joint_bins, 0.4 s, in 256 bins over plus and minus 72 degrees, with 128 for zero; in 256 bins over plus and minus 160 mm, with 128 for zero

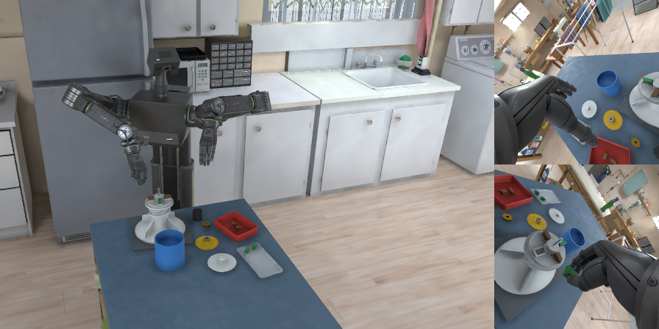R joints 121 19 -118 104 84 -42 45, 516 35 233, 8 -9 -99, 71 70 -1, 7, tips 13 29 104, 20 49 105, 6 49 105, -9 36 47, -18 35 43. L joints 150 64 -129 110 93 -70 43, 502 300 363, 0 0 -100, -100 0 0, 81, tips 13 10 103, 18 -89 104, 3 -90 105, -11 -90 102, -24 -88 86. Torso joints 763. Base. Camera 2196 638 1202, -89 -9 -45, -12 99 4

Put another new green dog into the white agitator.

107 128 146 116 160 126 42 0 127 127 128 128 128 128 128 128 128 128 128 128 128 128 128 128 128 128 128 128 128 128 255 128 128 128 128 128 128 128 128 128 128 128 128 128 128 128 128 128 128 128
